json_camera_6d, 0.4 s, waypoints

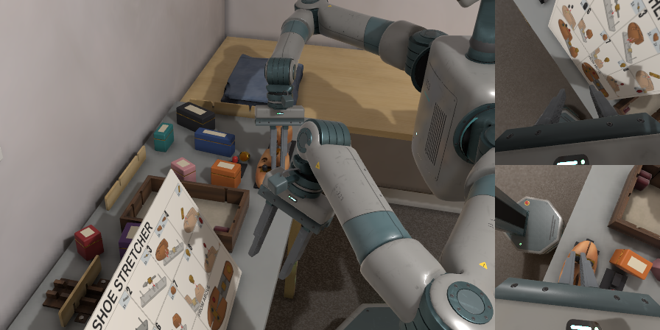R 83 4 1530, -1 96 28, -100 0 -4, 12. L 42 175 1028, -31 82 48, -76 -52 39, 60. Base. Camera 905, 2 -83 -55
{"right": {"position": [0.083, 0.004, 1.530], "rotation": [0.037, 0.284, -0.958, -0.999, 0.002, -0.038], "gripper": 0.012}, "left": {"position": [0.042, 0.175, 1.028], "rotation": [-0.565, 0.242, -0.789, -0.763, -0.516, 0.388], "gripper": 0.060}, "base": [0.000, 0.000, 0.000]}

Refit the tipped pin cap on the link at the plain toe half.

{"right": {"position": [0.083, 0.009, 1.533], "rotation": [0.037, 0.284, -0.958, -0.999, 0.001, -0.038], "gripper": 0.000}, "left": {"position": [0.042, 0.175, 1.027], "rotation": [-0.565, 0.242, -0.789, -0.763, -0.516, 0.389], "gripper": 0.060}, "base": [0.000, 0.000, 0.000]}
